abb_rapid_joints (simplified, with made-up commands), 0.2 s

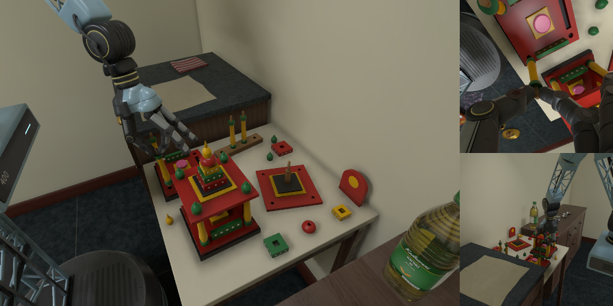R joints -66 36 -65 141 46 27 -9, 479 14 952, 8 -21 -97, 89 -42 17, 3, tips 0 -14 176, 30 103 173, 0 13 178, -30 96 176. Torso joints 534. Base. Camera 504 -579 1364, 24 74 -63, 93 -36 -7
MoveAbsJ [-66.5,35.6,-65.0,140.6,46.2,26.7,-9.5], v10, fine, tool0;
g_MoveTo 3.1;
Set_thumb [0.0,-13.7,175.8];
Set_index [30.3,103.2,173.3];
Set_middle [0.0,12.7,178.4];
Set_ring [-30.3,96.4,176.0];
Set_torso [533.7];
Set_base [0.0,0.0,0.0];

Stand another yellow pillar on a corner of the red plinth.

MoveAbsJ [-64.1,35.3,-63.6,140.0,46.5,27.6,-10.6], v50, fine, tool0;
g_MoveTo 0.0;
Set_thumb [0.0,-8.3,173.9];
Set_index [30.3,108.1,169.9];
Set_middle [0.0,0.6,173.5];
Set_ring [-30.3,96.0,176.1];
Set_base [0.2,0.0,0.0];
